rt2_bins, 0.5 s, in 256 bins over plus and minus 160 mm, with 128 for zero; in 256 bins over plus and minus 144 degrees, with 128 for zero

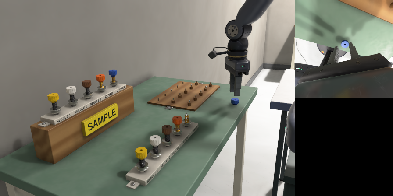R 370 -80 55, 0 0 -100, 58 -82 0, 33. Base. Camera 123 930 410, 50 -80 -35, -86 -51 -5

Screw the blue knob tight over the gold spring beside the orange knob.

0 127 124 124 128 128 132 178 128 128 128
